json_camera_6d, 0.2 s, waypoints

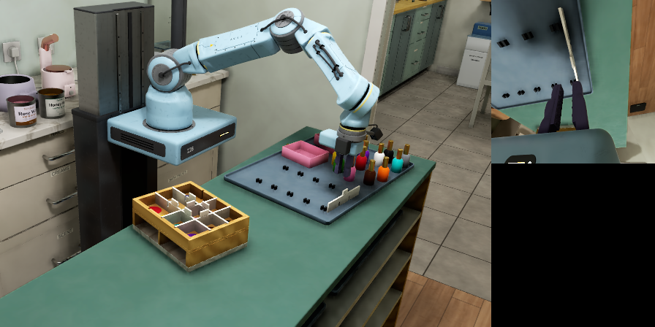R 247 19 1329, -8 91 41, 75 32 -58, 15. Base. Camera 1524, 7 -91 -41
{"arm": {"position": [0.247, 0.019, 1.329], "rotation": [0.661, -0.260, 0.704, 0.747, 0.323, -0.582], "gripper": 0.015}, "base": [0.000, 0.000, 0.000]}

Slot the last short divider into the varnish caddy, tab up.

{"arm": {"position": [0.257, 0.029, 1.341], "rotation": [0.658, -0.264, 0.706, 0.750, 0.321, -0.579], "gripper": 0.015}, "base": [0.000, 0.000, 0.000]}
